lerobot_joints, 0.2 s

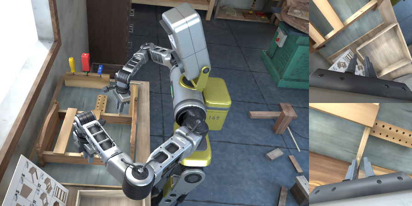R joints 54 57 -70 129 65 -89 40, 338 -189 143, 9 5 -100, 48 -88 0, 20. L joints 97 52 -93 106 95 -91 -82, 432 224 261, 0 0 -100, -69 72 0, 22. Torso joints 467. Base. Camera 285 884 1166, -9 -74 -67, -99 2 11
{"right_j1.pos": 54.2, "right_j2.pos": 56.8, "right_j3.pos": -70.5, "right_j4.pos": 129.5, "right_j5.pos": 64.7, "right_j6.pos": -88.9, "right_j7.pos": 39.8, "right_grip.pos": 18, "left_j1.pos": 97.0, "left_j2.pos": 52.3, "left_j3.pos": -93.4, "left_j4.pos": 106.4, "left_j5.pos": 94.6, "left_j6.pos": -90.9, "left_j7.pos": -82.3, "left_grip.pos": 20, "t1.pos": 467.4, "forward.pos": 0.0, "left.pos": 0.0, "turn_left.pos": 0.0}

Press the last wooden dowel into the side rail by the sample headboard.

{"right_j1.pos": 54.9, "right_j2.pos": 54.6, "right_j3.pos": -71.1, "right_j4.pos": 124.9, "right_j5.pos": 67.4, "right_j6.pos": -91.4, "right_j7.pos": 37.5, "right_grip.pos": 18, "left_j1.pos": 97.0, "left_j2.pos": 52.3, "left_j3.pos": -93.4, "left_j4.pos": 106.5, "left_j5.pos": 94.6, "left_j6.pos": -90.9, "left_j7.pos": -82.3, "left_grip.pos": 20, "t1.pos": 467.3, "forward.pos": 0.0, "left.pos": 0.0, "turn_left.pos": 0.0}
